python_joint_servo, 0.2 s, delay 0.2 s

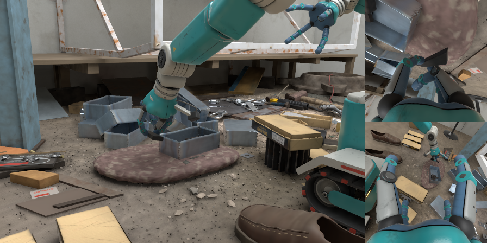R joints 38 34 -28 109 81 -56 63, 448 -44 379, 4 89 -46, 87 -26 -42, 126, tips 0 -73 123, 72 0 123, 0 72 123, -72 0 123. L joints 37 26 -11 60 20 -37 2, 574 382 114, 49 3 -87, -86 18 -48, 61, tips 0 -23 85, 13 0 124, 0 -98 106, -13 0 124. Torso joints 13. Camera -106 763 339, 79 -56 -25, -57 -82 2
right.servo_j([0.659, 0.602, -0.494, 1.900, 1.406, -0.969, 1.105])
right.gripper.move(0.126)
right.move_thumb(0.000, -0.073, 0.123)
right.move_index(0.072, 0.000, 0.123)
right.move_middle(0.000, 0.072, 0.123)
right.move_ring(-0.072, 0.000, 0.123)
left.servo_j([0.643, 0.460, -0.194, 1.040, 0.348, -0.651, 0.036])
left.gripper.move(0.061)
left.move_thumb(0.000, -0.023, 0.085)
left.move_index(0.013, 0.000, 0.124)
left.move_middle(0.000, -0.098, 0.106)
left.move_ring(-0.013, 0.000, 0.124)
torso.move(0.013)

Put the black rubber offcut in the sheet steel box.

left.servo_j([0.726, 0.456, -0.322, 1.077, 0.338, -0.810, -0.084])
left.move_index(0.000, 0.000, 0.118)
left.move_middle(0.000, -0.098, 0.107)
left.move_ring(0.000, 0.000, 0.118)
